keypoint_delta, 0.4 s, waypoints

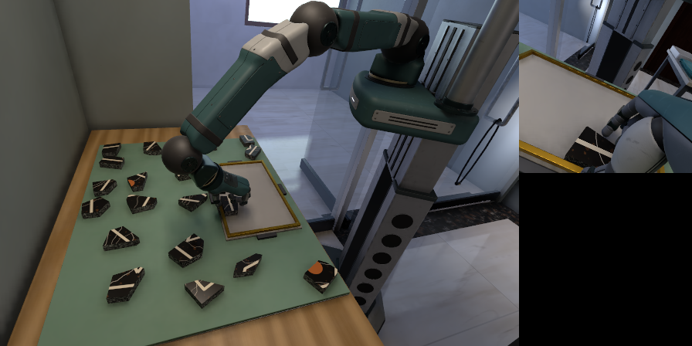R -26 474 549, -8 95 31, 98 2 18, 30, tips 15 16 124, 15 78 125, 6 44 74. Base. Camera 515, 6 56 83, 99 -11 0

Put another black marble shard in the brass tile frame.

R514474462457476524465501507t500497500i500503500m500500501 B500500500
